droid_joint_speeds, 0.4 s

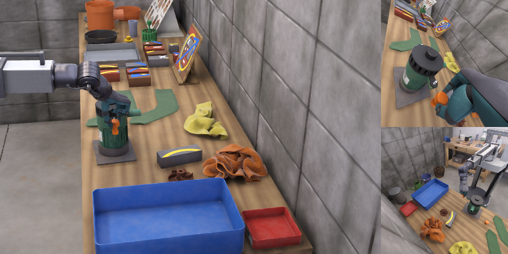R joints -9 89 116 29 -64 -53, 690 193 184, 0 0 -100, 58 82 0, 7, tips 15 27 121, 15 66 123, 7 33 70, -8 29 64, -17 31 57. Torso joints 699. Base. Camera 982 -1387 990, -2 89 -46, 100 3 1

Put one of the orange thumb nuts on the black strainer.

[0.01, 0.18, 0.069, 0.20, -0.51, -0.51, 1.00, 0.000, 0.000, 0.000, 0.000, 0.000, 0.000, 0.000, 0.000, 0.000, 0.000, 0.000, 0.000, 0.000, 0.000, 0.000, 0.000, 0.000, 0.000, 0.000]
